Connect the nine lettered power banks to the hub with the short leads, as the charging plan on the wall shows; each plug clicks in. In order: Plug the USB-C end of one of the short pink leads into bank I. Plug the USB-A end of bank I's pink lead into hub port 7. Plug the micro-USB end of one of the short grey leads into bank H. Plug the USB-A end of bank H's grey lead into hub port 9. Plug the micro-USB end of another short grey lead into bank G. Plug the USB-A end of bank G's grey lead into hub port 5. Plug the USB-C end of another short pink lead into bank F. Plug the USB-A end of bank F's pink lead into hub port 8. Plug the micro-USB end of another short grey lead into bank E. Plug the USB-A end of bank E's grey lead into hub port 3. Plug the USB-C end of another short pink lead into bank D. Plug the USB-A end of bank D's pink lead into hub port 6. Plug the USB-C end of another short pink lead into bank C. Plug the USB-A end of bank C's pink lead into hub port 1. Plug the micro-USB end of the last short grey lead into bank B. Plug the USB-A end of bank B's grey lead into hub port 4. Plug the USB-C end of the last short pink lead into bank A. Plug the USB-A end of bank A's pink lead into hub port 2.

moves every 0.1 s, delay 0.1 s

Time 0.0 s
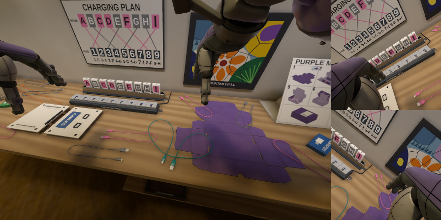C540 R519539317500600500507500600096t515488623i521606624m504606625r487607622e590507276 L422541311500600500493500400096t515512623i521394624m504394625r487393622e374539249 E505541

hold
E491499
E467498
E433497
E399495
E375493
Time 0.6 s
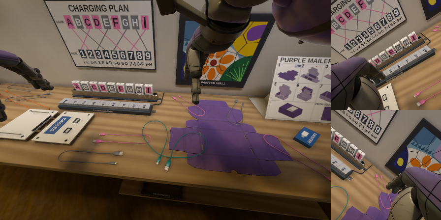C540 R510539318500600500497500600096t515488623i521606624m504606625r487607622e585507285 L414541302500600500503500400096t515512623i521394624m504394625r487393622e373539236 E499540

E365493
E372493
E393494
E429496
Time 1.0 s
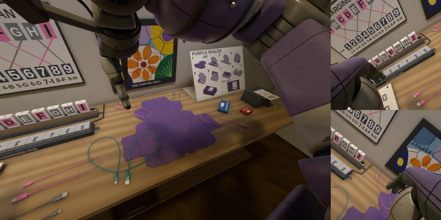C538 R463540312500600500447500585096t515488623i521606624m504606625r487607622e544508322 L388542250500600500553500415096t515512623i521394624m504394625r487393622e386540172 E468539

hold
hold
hold
hold
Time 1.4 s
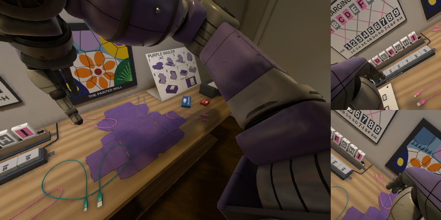C538 R444540302500600500428500570096t515488623i521606624m504606625r487607622e520508330 L386542223500600500572500430096t515512623i521394624m504394625r487393622e403540147 E454538

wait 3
Rm500497500
Ri498500500m500480498r500487501
Ri496500500m501453483r500460494
Ri495500500m502444459r502439468
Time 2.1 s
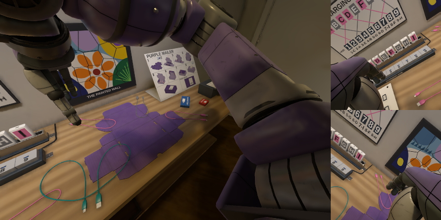C538 R444540301500600500428500569096t515488623i521606624m504601625r487604622e520508330 L386542223500600500572500431096t515512623i521394624m504394625r487393622e404540146 E454538

Rm502459454r503448451
Ri498500500m502483466r503474452
hold
Rr500501490
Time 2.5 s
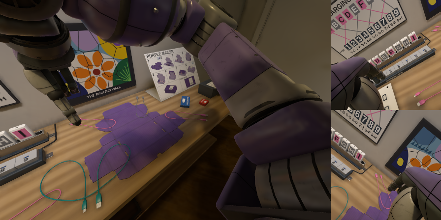C538 R444540301500600500428500569071t515488623i516604624m506544577r490540572e520508330 L386542223500600500572500431096t515512623i521394624m504394625r487393622e403540146 E454538

Rr500500497
hold
R499502497498500500500
R498504493494500501500e501502501
R497506488490499501500e502502501
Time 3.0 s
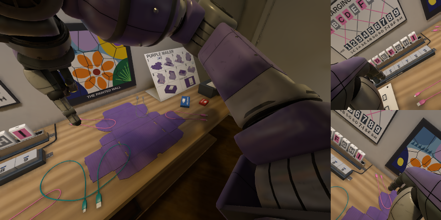C538 R443540301500600499428500569072t515488623i516605624m507543575r490540566e520508330 L386542223500600500572500431096t515512623i521394624m504394625r487393622e403540146 E454538

R497508484487499501500e503501501
R496509480483500502500e504501501
R495508475478501502500e504503502
R494507469474502503500e504504502
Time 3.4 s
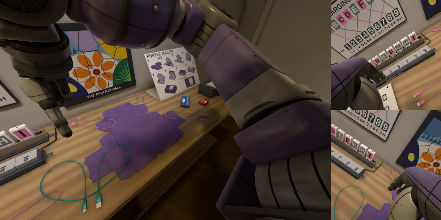C538 R442543295499599485427509568072t515488623i516605624m507543575r490540566e521509331 L386542223500600500572500431096t515512623i521394624m504394625r487393622e403540146 E454538

R494504465470504503500e505504502
R494499463466506502500e506506503
R492492463462508502500e508507504
R491486464458510501500e507507503
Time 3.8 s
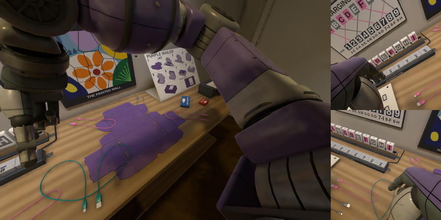C538 R439544279493583444430536562072t515488623i516605624m507543575r490540566e522511331 L386542223500600500572500431096t515512623i521394624m504394625r487393622e404540146 E454538

R488478467454513500500e508506503
R485469474451516499500e508507503
R481462485449520498500e509507503
R477458498446523496500e510510504
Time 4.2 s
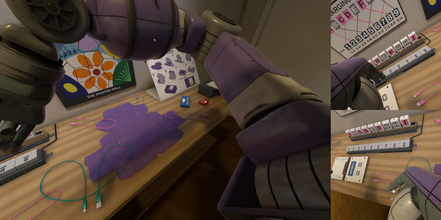C538 R434534264480535409440569540072t515488623i516605624m507543575r490540566e525513333 L386542223500600500572500431096t515512623i521394624m504394625r487393622e404540146 E454538

R473455514443526494500e510511504
R470457531441528493500e509509503
R469463549440530493500e511508503
R471474567441533492500
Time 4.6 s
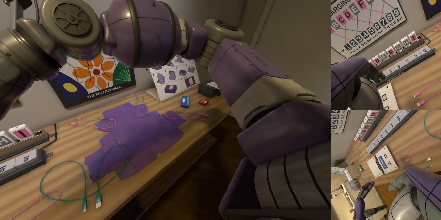C538 R422514268447467422453588495072t515488623i516605624m507543575r490540566e529516334 L386542223500600500572500431096t515512623i521394624m504394625r487393622e404540146 E454538

R475488583440535491500
R483504594441537491500
R492522600441539490500
R504538603442541490500e510507501
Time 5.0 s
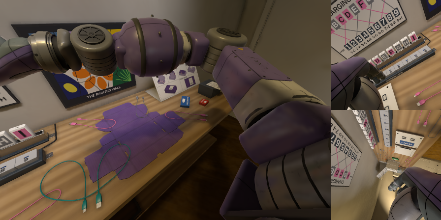C538 R411507302420440497449570450072t515488623i516605624m507543575r490540566e533520335 L386542223500600500572500431096t515512623i521394624m504394625r487393622e404540146 E454538

R518551598445543491500e512510502
R533559589449544492500e511508501
R545557577452544495500e512502500
R555548564456544500500e513498499
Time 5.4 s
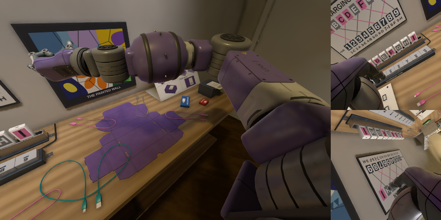C538 R417527345438480576423534446072t515488623i516605624m507543575r490540566e538523335 L386542223500600500572500431096t515512623i521394624m504394625r487393622e403540146 E454538

R561534551460545505500e512494498
R563521539465544510500e514495498
R564511530469545514500e513492497
R561505520474543516500e513492497
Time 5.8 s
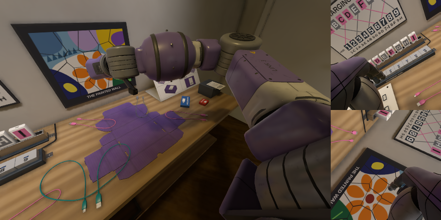C538 R443544368493531595401509490072t515488623i516605624m507543575r490540566e544522335 L386542223500600500572500431096t515512623i521394624m504394625r487393622e404540146 E454538

R557502513478541516500e512493497
R553501507482538515500e512494497
R547501503486534513500e510494497
R540500499489530511500e510494497
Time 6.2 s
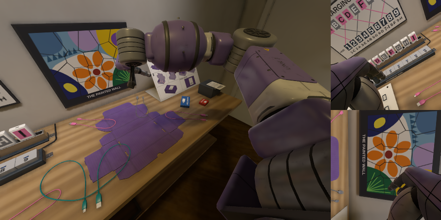C538 R468547374531562572411493545072t515488623i516605624m507543575r490540566e549520334 L386542223500600500572500431096t515512623i521394624m504394625r487393622e403540146 E454538

R535499497492527509500e507497498
R530498496494523508500e507498498
R524498496495519506500e506496498
R518499497496515505500
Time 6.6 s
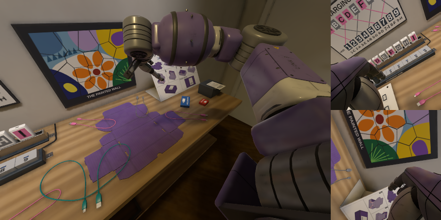C538 R484548372545575548436489576072t515488623i516605624m507543575r490540566e553518333 L386542223500600500572500431096t515512623i521394624m504394625r487393622e404540146 E454538

R512499497498510503500
R507499498499505501500
R502499499500502500500
hold
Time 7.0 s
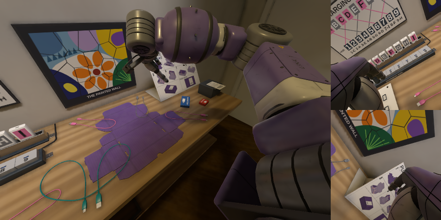C538 R489548371547579538449490585072t515488623i516605624m507543575r490540566e555518332 L386542223500600500572500431096t515512623i521394624m504394625r487393622e403540146 E454538

hold
hold
Lm500502500
Li498500500m500519499r500511501
Li496500500m500544485r500542494
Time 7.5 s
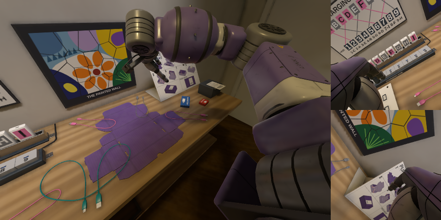C538 R489548371548579538449490586072t515488623i516605624m507543575r490540566e554518332 L386542223500600500572500431096t515512623i521394624m504394625r487393622e403540146 E454538

Li495500500m501556462r502564467
Lm502543456r503553448
Li498500500m502519468r503525455
Lr501503475
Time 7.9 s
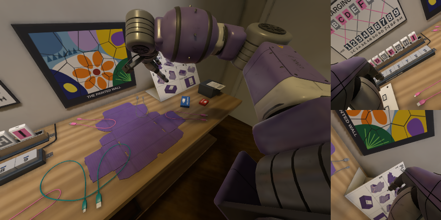C538 R489548371548579538449490586072t515488623i516605624m507543575r490540566e554518332 L386542223500600500572500431077t515512623i517395624m505446601r488448604e403540146 E454538

Lm501501494r500500491
Lm500500495r500500496
L500501502
L502502508501502499500
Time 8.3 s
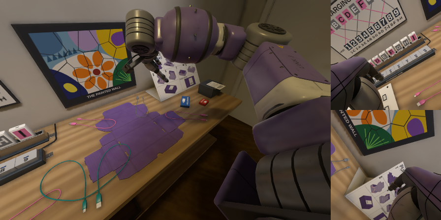C538 R489548371548579538449490586072t515488623i516605624m507543575r490540566e554518332 L386542223500600500572500431072t515512623i516395624m506457577r490460567e403540146 E454538

L505505518503504497500e493508513
L509509531504507496500e489510522
L515510544505510495500e485512533
L524510557505513495500e482511544
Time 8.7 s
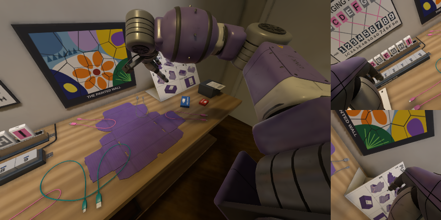C538 R489548371548579538449489586072t515488623i516605624m507543575r490540566e554518332 L388544229503600503569500427072t515512623i516395624m506456574r490460566e401543152 E454538

L533507564504516495500e482506552
L543505569503518497500e483500559
L550503567502519500500e488493563
R501500500 L555502562501519502500e493487563
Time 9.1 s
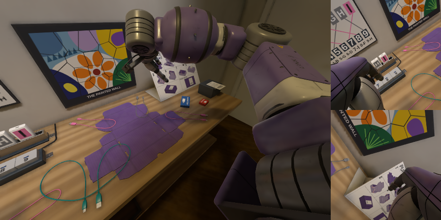C538 R489548371548579538449489586072t515488623i516605624m507543575r490540566e554518332 L401547255511599506551500414072t515512623i516395624m506456574r490460566e393545173 E454538

L558502554500518504500e497483558
L555504545499516506500e502479554
L547504534498513506500e505478545
L537504524498510506500e506481535
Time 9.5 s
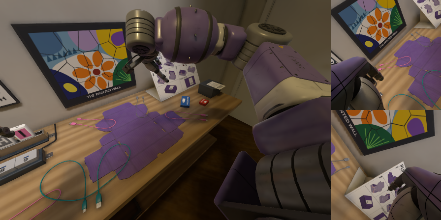C538 R490548371548579538449490586072t515488623i516605624m507543575r490540566e554518332 L424549278507600503528501404072t515512623i516394624m506456574r490460566e392538198 E454538

L526504515499507505500e505486523
L515502507e503492511
L505501502
hold
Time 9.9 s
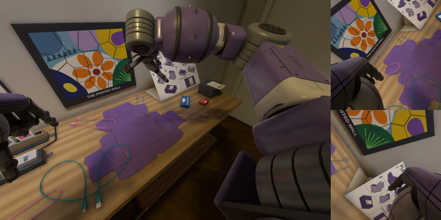C538 R490548371548579538449490586072t515488623i516605624m507543575r490540566e554518332 L435550285500600500517500402072t515512623i516395624m506456574r490460566e393532209 E454538

hold
hold
E505499
E526497
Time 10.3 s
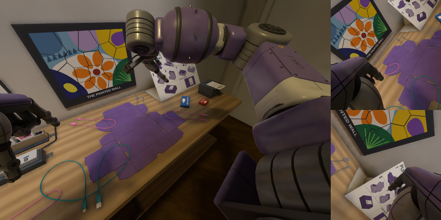C538 R490548371548579538449490586072t515488623i516605624m507543575r490540566e554518332 L435550285500600500518500402072t515512623i516395624m506456574r490460566e393532209 E454538

E558494
E593490
E619487
E630485
